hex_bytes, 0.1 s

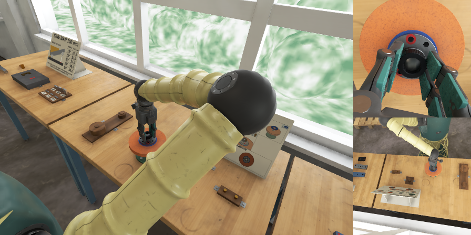R -103 615 660, 0 100 1, 83 0 56, 37. Base. Camera 760, 3 61 79, 100 -5 0

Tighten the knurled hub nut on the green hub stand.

80080080080B7FEAA3C1E800800800
